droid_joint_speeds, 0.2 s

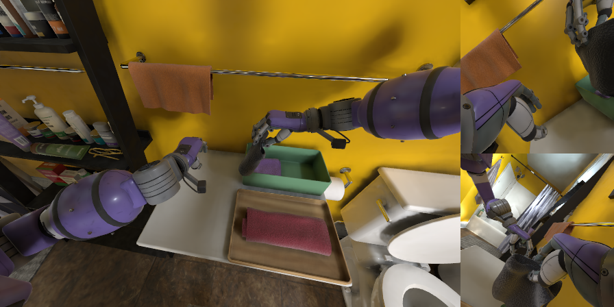R joints 138 31 -140 84 30 47 61, 540 -16 230, 1 55 -84, 3 84 55, 6, tips 20 35 125, 25 56 127, 7 55 125, -11 43 56. L joints 53 52 -47 134 -4 -72 66, 513 167 161, 48 0 -88, -88 0 -48, 36, tips 15 -21 124, 23 -73 126, 6 -73 125, -10 -40 66. Torso joints 410. Base. Head 9 45. Camera 174 12 534, 70 11 -70, 16 -99 0

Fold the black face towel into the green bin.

[0.01, 0.01, 0.00, 0.02, 0.00, -0.01, 0.00, 1.00, 0.000, 0.000, 0.000, 0.000, 0.000, 0.000, 0.000, 0.000, 0.000, 0.000, 0.000, 0.000, -0.01, 0.01, 0.00, 0.01, 0.00, 0.00, 0.00, 0.62, 0.000, 0.000, 0.000, 0.000, 0.000, 0.000, 0.000, 0.000, 0.000, 0.000, 0.000, 0.000, 0.000, 0.086, -0.117, 0.00, 0.00, 0.00]
